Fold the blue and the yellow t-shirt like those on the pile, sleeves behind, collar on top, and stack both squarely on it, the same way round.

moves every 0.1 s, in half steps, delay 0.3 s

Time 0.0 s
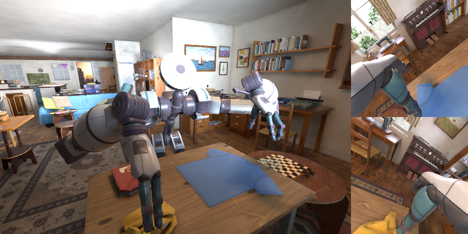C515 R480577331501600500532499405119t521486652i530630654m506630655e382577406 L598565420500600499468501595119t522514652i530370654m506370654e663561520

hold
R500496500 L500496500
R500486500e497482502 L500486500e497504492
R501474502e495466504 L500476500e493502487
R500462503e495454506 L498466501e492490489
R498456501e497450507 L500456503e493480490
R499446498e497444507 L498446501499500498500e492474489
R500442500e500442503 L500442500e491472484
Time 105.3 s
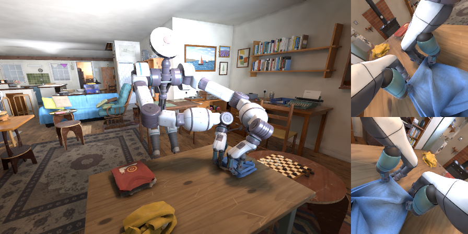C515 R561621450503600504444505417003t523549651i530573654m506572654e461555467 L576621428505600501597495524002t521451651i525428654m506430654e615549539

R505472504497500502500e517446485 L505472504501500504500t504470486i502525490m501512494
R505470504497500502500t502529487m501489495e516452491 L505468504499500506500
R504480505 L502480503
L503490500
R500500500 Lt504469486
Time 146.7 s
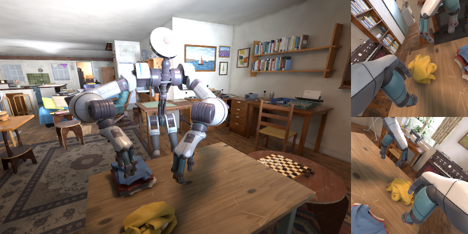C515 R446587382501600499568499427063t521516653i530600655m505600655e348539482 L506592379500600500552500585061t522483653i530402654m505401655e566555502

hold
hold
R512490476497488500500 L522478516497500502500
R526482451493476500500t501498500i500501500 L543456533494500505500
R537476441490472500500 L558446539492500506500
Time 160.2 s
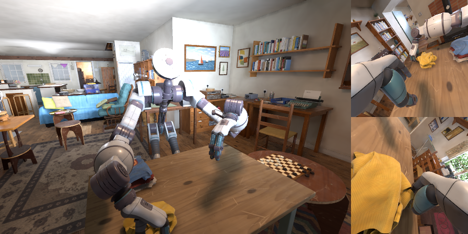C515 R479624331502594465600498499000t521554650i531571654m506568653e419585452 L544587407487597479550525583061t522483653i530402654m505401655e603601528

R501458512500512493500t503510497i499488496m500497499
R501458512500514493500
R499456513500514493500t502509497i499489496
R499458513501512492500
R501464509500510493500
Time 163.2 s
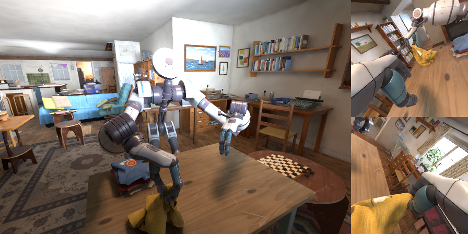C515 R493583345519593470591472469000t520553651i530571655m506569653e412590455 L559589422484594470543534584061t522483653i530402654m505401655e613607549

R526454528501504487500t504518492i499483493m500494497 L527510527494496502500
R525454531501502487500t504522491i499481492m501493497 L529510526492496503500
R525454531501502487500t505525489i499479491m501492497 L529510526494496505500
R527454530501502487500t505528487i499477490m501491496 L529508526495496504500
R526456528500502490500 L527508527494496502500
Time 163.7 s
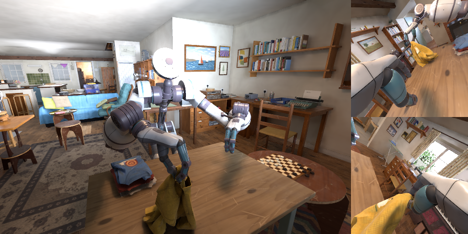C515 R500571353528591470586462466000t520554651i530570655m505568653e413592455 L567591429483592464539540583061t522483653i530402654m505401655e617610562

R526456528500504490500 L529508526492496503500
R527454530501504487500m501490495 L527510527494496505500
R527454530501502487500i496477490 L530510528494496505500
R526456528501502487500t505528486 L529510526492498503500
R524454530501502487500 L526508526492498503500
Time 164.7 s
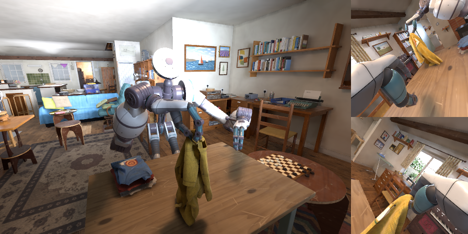C515 R513546369546583467574444462000t518554651i525570654m506568653e418595456 L581595442481585452532552579061t522483653i530402654m505401655e621614587

R515452538496500488500 L509510513495500504500
R514450539496502488500 L508508511494500502500e490514524
R514452539498502487500 L508508511492500503500
R515452538498500487500 L508508511492500503500
R515452538496500488500 L511508512492500503500
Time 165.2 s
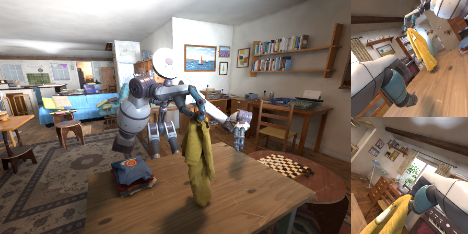C515 R518532379554576464567435463000t518553651i525570654m506568653e421596457 L583598445478581446530558576061t522483653i530402654m505401655e619617595

R515450538496502488500 L509508513492500503500
R514454537496502488500 L508510511494500502500
R510472525 L505506506497500502500
R503492508
hold
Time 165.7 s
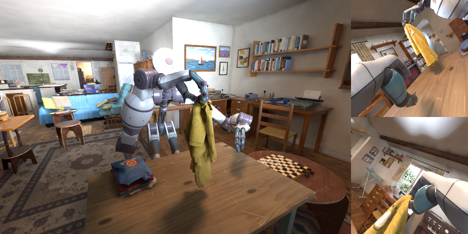C515 R521520388561569462559428464000t518553651i525570654m506568653e425597457 L585600448476577441529564572061t522483653i530402654m505401655e617619600

hold
hold
hold
L498498501
L496498501
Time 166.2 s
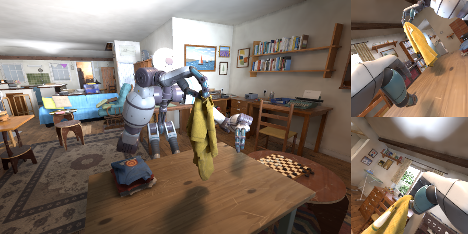C515 R522518390563568461558426465000t518553651i525570654m506568653e426596457 L586600448476576440528564571061t522483653i530402654m505401655e616620602

hold
hold
hold
hold
hold
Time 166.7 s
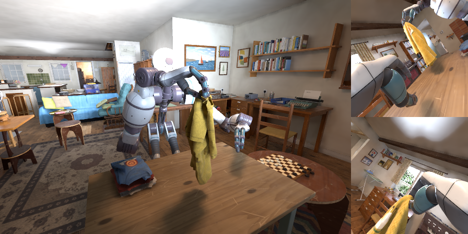C515 R522518390563568461558426465000t518553651i525570654m506568653e426596457 L585600448476576440528564571061t522483653i530402654m505401655e616620602

R500496500 L500498500
R500488500499500498500e494490499 L500488500e507484503
R500474503e484472499 L500474500e512464503
R498460504e479454498 L500460500499500498500e514448505
R497448502e480442497 L500450500e512442503
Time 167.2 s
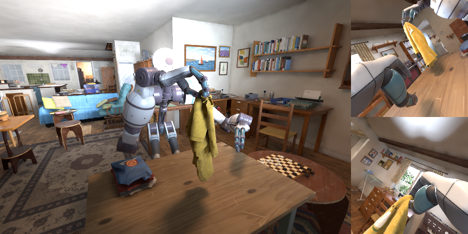C515 R522517390563567461557426465000t518553651i525570654m506568653e426596457 L585599448476576440528564571061t522483653i530402654m505401655e617618602

R498440501e482436496 L500442500e513440501
R500446500t507525489i504479491m500491496e486442498 L500448500e510444503
R500456500t506520492i504483493m500493497e490450503 L500456500498500501500e505450504
R500460500t504514495i503487495m500495498e491454504 L500460500e502454503
R500458500t503511496i499490496e490452503 L500458500e504452502
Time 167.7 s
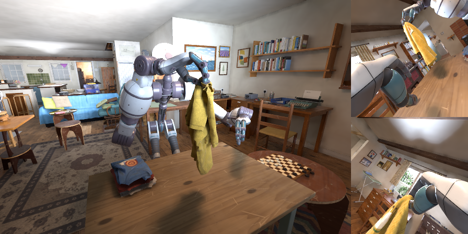C515 R522503391563567461557426465000t519553651i527569655m506568654e421581456 L585585448476576440528565571061t522483653i530402654m505401655e620603602

R500458500e490452503 L500458500e504452502
R500460500e489454505 L500460500e501454502
R500458500e489452505 L500460500e501452502
R500458500e490452507 L500460500e502452503
R500460500e489452508 L501460502e502450503
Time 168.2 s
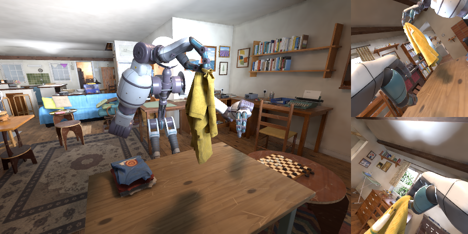C515 R522492391563567461557426465000t520553651i530569654m505568653e418568457 L585574448476576439528565570061t522483653i530402654m505401655e621591603

R500466500e485454511 L501464502e501452504
R502476499e485460513 L500474500502500499500e497454507
R500492497e485474513 L498492501e496466508
R499506496e489492508 L500504500503500500500
L500506500501500502500
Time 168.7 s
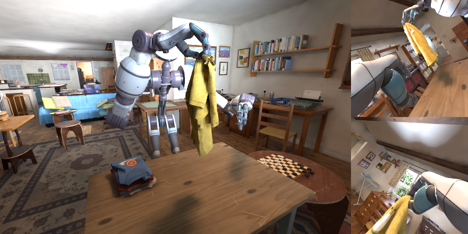C515 R522482391563567461557426465000t520553651i530569654m505568653e416557458 L585565448476576439528565570061t522483653i530402654m505401655e621580604

hold
R501492502500500500500
hold
hold
hold
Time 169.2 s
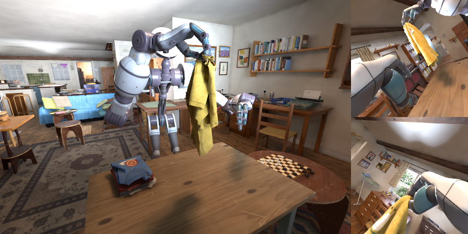C515 R522483390563567461557426465000t520553651i530569654m505568653e414554460 L585565448476576440528565571061t522483653i530402654m505401655e621576605

hold
hold
hold
hold
L500500500
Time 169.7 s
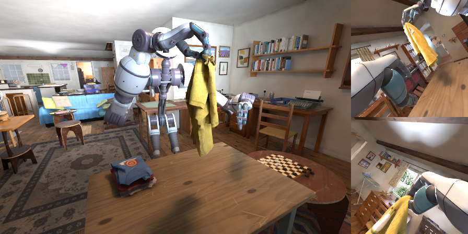C515 R522483390563567461557426465000t520553651i530569654m505568653e414554460 L585565448476576440528565571061t522483653i530402654m505401655e621576605

R500498500
R500498500500498500500 L498498497502500503500t500501500i500499500m500499500
R500498500500492500500 L493490487507500510500
R499500498500488500500 L491484477510500517500t500502500i500498500
R498500497502486499500 L489484471514502522500
R498500497502486499500 L487486472514502522500t500502500i500498500m501498500
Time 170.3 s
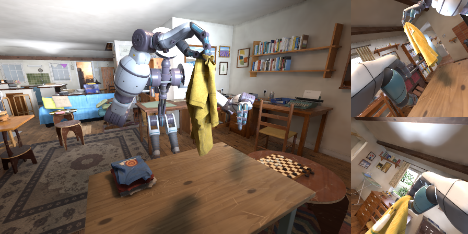C515 R522483391564567462558426466000t520553651i530569654m505568653e414554460 L585564447473577442526564572062t521483653i530401654m505400655e621577603

R499498498500486500500 L488482474512500523500
R499498498500486500500 L490484475512500523500t500502500i500498500
R499498498500486500500t503512496i500489496 L488484474514502522500m500499500
R499498498500486500500t503511496 L488484474514502522500t500502500m500499500
R499500498500486500500 L488484474514500522500t500501500
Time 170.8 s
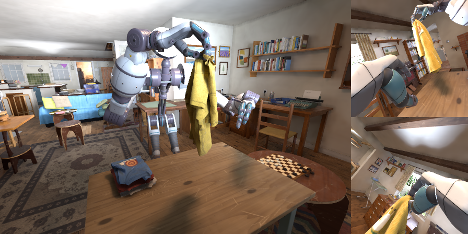C515 R522483390568567471562426474000t520553651i530569654m505568653e414552459 L581560440456575451514559579066t521485653i530399654m506398655e619577591

R499500498502486499500t503512496 L487486472512500521500t500501500i500499500m500498500
R499500498502486499500t503511496i499490496 L488484474511500522500t500501500
R499498498500486500500t503512496 L488484474512500523500t500502500i500498500
R500500497501486502500 L488484474514500522500
R500498497501486502500t503516494i499487495m501495498 L488484474512500521500i500498500m500499500
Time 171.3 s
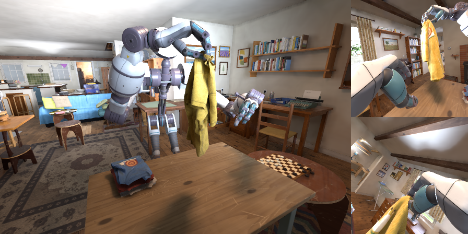C515 R522483390571567479564426481000t520553651i531569655m505568654e415551459 L577556434442571460504552585069t521487653i530398654m506397655e618577583

R499498498500486500500t503513495i499489495 L487486475512502521500t500501500
R499498498500486500500t503515494i499487495 L488488474512502523500t500502500m500498500
R499500498500486500500t503512496i499489496m500496498 L487486472512500523500t500501500i500499500
R500500497500486500500 L487486475514500522500t500502500i500499500
R500500497500486500500t503511496i498490496 L487484475512500521500
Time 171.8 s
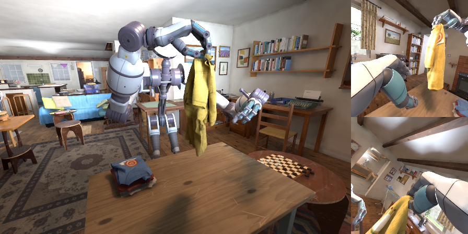C515 R522483390573567490566426491000t520553651i531569654m506568654e419547457 L573551427426560470495540592073t521489653i530395654m506395655e614578570

R500498500500486500500t503514495i498488495m500495498 L487486475512500521500i500498500m500498500
R500500500501486502500t503516494i499486495m501494498 L488488474514500522500
R499500498501486502500t503511496i500489496m501496498 L486488473514500522500t500502500
R499500496500486500500 L486486473511500522500
R500498497500486500500t503513495m500495498 L486486473511500522500i500499500m500499500
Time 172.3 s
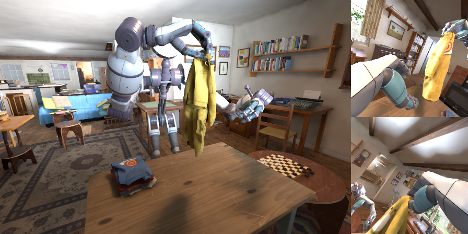C515 R522483390574567500567426500000t520553652i530569655m506568654e423543456 L569547420415547477489527596077t521490653i530393654m506393655e611577562

R500500497500486500500t503515495i499488495 L487488475514502522500
R500498500500486500500t503517493i499486494m500494497 L487486475514502522500t500501500i500498500m500498500
R500498500501486502500t503513496i499489496m500495498 L487488475514500522500
R499500498501486502500t503516493i498487494m500494497 L487488475514500522500t500502500i500498500
R500500497500486500500t503513495i498489496m500495498 L486488473511500522500m500499500
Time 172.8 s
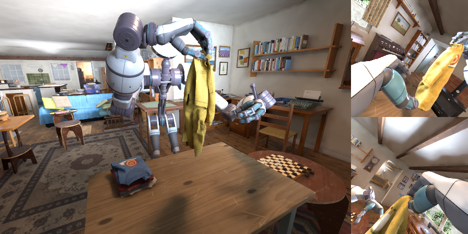C515 R522483390574567509566426508000t520553652i531568655m506568654e427538454 L565543413406530483486512598080t521492653i530392654m506392655e606577553

R500498497500488500500t503512496 L486488478510500520500
L493494487
hold
R500498503500500500500
hold
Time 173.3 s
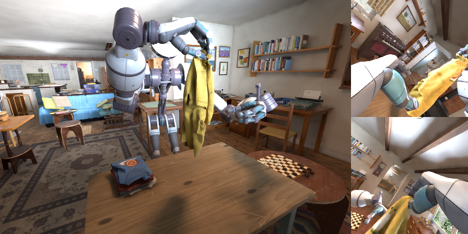C515 R522483390572567518565426515000t520553652i529568655m505568654e430533453 L562540408402515486486500599083t521494653i530390654m506390655e602578547

R500500500m501495498
hold
hold
hold
L498500501
hold
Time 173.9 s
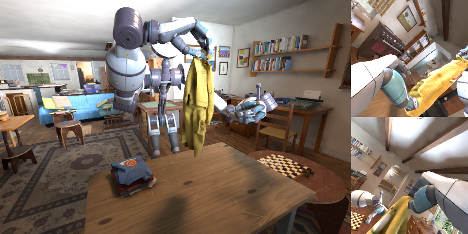C515 R522483390572567518565426515000t520553652i529568655m506568654e430533453 L562540408402515485485500599083t521494653i530390654m506390655e602578547

hold
hold
hold
hold
hold
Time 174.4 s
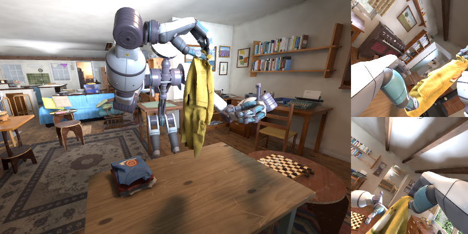C515 R522483390572567517565426515000t520553652i529568655m506568654e430533453 L562540408402515485485501599083t521494653i530390654m506390655e602578547

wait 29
L482502499501496502500
L463504497500494503500t500499500i499501500m500501500
L453506500500494503500e494514509
L453504500500494503500m499500500
L454504498500492503500i500501500m500501500
L454506498499492506500m500501500
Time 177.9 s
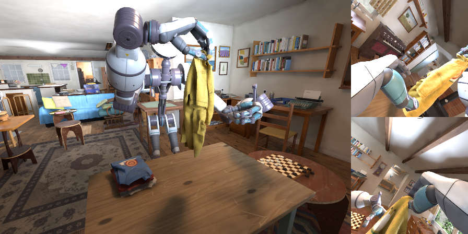C515 R522483390572567518565426515000t520553652i529568655m506568654e431533453 L555540407403514482482500598082t521493653i530391654m506391655e601580549

L456504497499492506500t500499500
L456504497500494503500i500501500m500501500
L462504495
L469504495t500499500
L475502493
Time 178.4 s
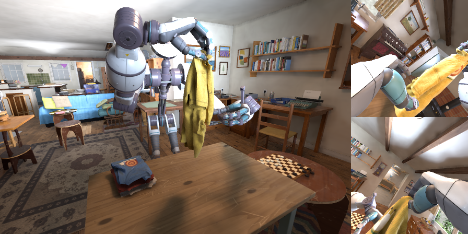C515 R522483390572567518565426515000t520553652i529568655m506568654e431533453 L545541406403510476476500597081t521493653i530392654m506392655e598583550

L478504494t500499500i500501500m500501500
L476504495
R500500500 L474502494
L474502494t500499500
L478504494
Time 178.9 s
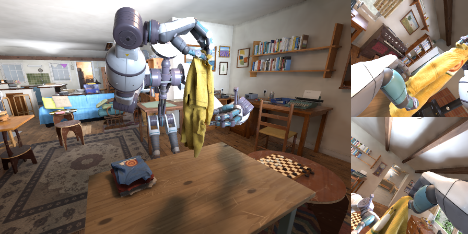C515 R522483390572567517565426515000t520553652i529568655m506568654e430533453 L537542405404510475475500597079t521492653i530393654m506392655e596585548

L488502497
L496500498
hold
hold
hold
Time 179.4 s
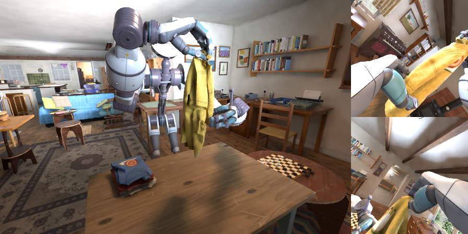C515 R522483390572567517565426515000t520553652i529568655m506568654e431533453 L532543403404510476475500597078t521491653i530393654m506393655e593586546

Lt500498500i500503500m500502500
Lt500497500m500501500
Lt501488500i500508500m500504499
Lt500499500i500501500m500501500
Lt500492500i500506500m500504500
Lt499502500i500499500
Lt499500500i500502500m500501500
Lt499500500i500501500m500503500
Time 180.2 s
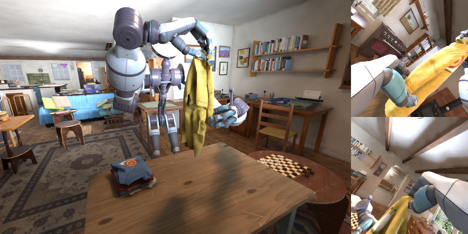C515 R522483390572567517565426515000t520553652i529568655m506568654e431533453 L532543403404510476475500597067t522485653i529398654m506396654e593586546

Lt500497500i500503500m500501500
Lt501490499i500507500m500503500
Lt500498500i500502500m500502500
Lt500499500i500501500m500501500
Lt500494500i500504500m500504500
Lt499500500i500501500m500501500
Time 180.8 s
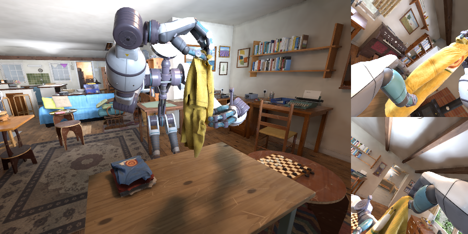C515 R522483390572567517565426515000t520553652i529568655m506568654e431533453 L532543403404510476475500597057t522479653i529404654m506400654e593586546

Lt500499500i500502500m500504500
Lt500494499i500505499
Lt501484498i500511499m500506499
Lt500499500i500502500m500502500
Lt500502501i500499501m500504500
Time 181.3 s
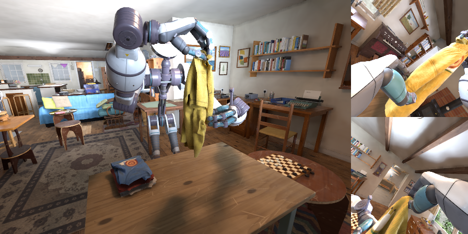C515 R522483390572567517565426515000t520553652i529568655m506568654e431533453 L532543403404510476475500597052t521478653i529406654m506403654e593586546

Lt500505501i500498501m500501500
Lt501488498i500508499m500504499
Lt502476494i500516496m500506498
Lt503470491i500520495m500509498
Lt502479493m500508498
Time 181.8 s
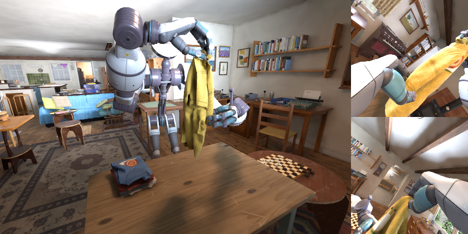C515 R522483390572567517565426515000t520553652i529568655m506568654e431533453 L532543403404510476475500597042t522472653i529411655m506408654e593586546

Lt500491498i500507499m500506500
Lt500497501i500504500
Lt500497500i500505499m500503500
Lt499498500i500505499m500503500
Lt499500501i500504500
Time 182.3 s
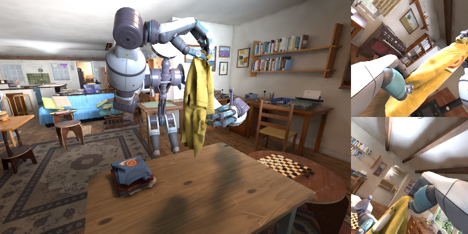C515 R522483390572567517565426515000t520553652i529568655m506568654e431533453 L532543403404510476475500597004t524447647i529428651m506419652e593586546

hold
Lt500496499i500506498m500502500
Lt501490497i500510497m500505500
Lt501486495i500512496m500506499
Lt502479491i500517494m500507498
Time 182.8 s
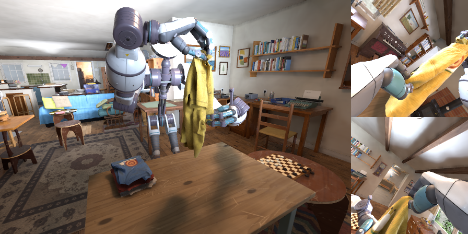C515 R522483390572567517565426515000t520553652i529568655m506568654e431533453 L532543403404510476475500597002t523448649i530429653m506422652e593586546

Lt503477490i499519493m500506498
Li499519492m500505498
Lt503477490i498520492m500505499
Lt504476489i499521491
Li499522491m500505499
